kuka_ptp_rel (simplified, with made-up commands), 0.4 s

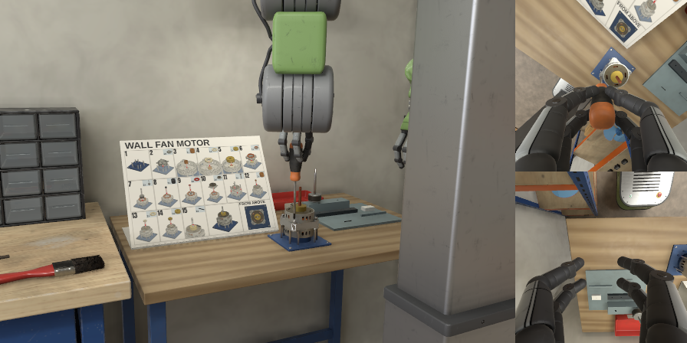R joints 29 -16 90 34 53 -139 -66, 457 -403 206, 0 0 -100, 0 100 0, 48, tips 19 -32 146, 18 32 147, -18 32 147, -18 -32 147. L joints -30 2 92 10 131 133 -73, 496 -37 242, 0 0 -100, 59 -81 -1, 8, tips 19 13 146, 18 -11 146, -18 -11 146, -18 12 146. Torso joints 834. Base. Camera -519 538 423, 89 -41 -19, -42 -91 1

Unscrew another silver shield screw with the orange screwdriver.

L: PTP_REL {A1 -0.09, A2 -0.40, A3 1.37, A4 -2.91, A5 2.19, A6 -3.51, A7 -20.35}
L: GRIP(0.0)
